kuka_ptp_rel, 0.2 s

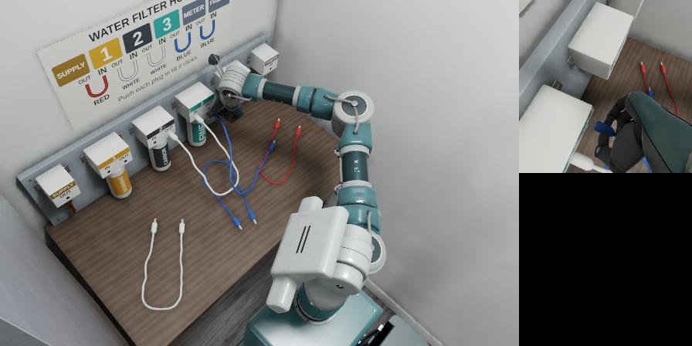R joints 107 51 -113 79 -93 72 -51, 662 -303 957, 34 48 -81, 1 -86 -50, 3, tips 18 34 106, 18 58 108, 6 45 62, -10 43 55, -22 42 50. Torso joints 641. Base. Camera 29 258 1916, 34 -45 -83, -71 -70 9

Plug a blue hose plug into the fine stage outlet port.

PTP_REL {A1 -0.02, A2 -0.02, A3 0.00, A4 -0.06, A5 0.02, A6 -0.02, A7 -0.04}
GRIP(0.0)
